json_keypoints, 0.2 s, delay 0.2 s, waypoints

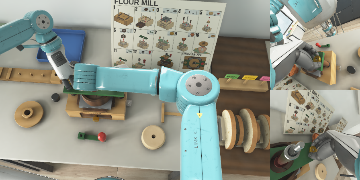R 472 -64 168, 0 0 -100, 64 -77 0, 23, tips 15 27 124, 24 64 125, 6 65 125. L 472 116 168, 0 0 -100, 76 65 0, 22, tips 16 -29 124, 24 -65 126, 6 -66 125. Base. Camera 111 -128 918, 42 1 -91, 6 -100 2
{"right": {"points": [471.7, -64.3, 287.9, 457.8, -47.8, 168.0, 485.4, -80.7, 167.9], "thumb": [14.8, 26.9, 124.4], "index": [23.7, 64.5, 125.2], "middle": [6.4, 65.1, 124.8]}, "left": {"points": [472.2, 116.6, 288.2, 488.3, 129.9, 168.1, 456.0, 102.7, 168.2], "thumb": [15.6, -28.5, 123.8], "index": [24.2, -65.4, 125.5], "middle": [6.3, -66.1, 124.5]}, "base": [0.0, 0.0, 0.000]}

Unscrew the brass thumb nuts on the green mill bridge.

{"right": {"points": [471.6, -64.6, 288.6, 461.0, -55.2, 168.6, 482.1, -73.9, 168.6], "thumb": [16.8, 40.3, 120.9], "index": [22.7, 58.6, 124.1], "middle": [6.4, 60.6, 123.4]}, "left": {"points": [472.1, 114.6, 288.0, 481.2, 124.7, 168.0, 463.0, 104.0, 168.0], "thumb": [16.4, -42.3, 119.8], "index": [23.2, -56.4, 123.5], "middle": [6.2, -61.2, 122.6]}, "base": [-0.2, 0.1, 0.000]}
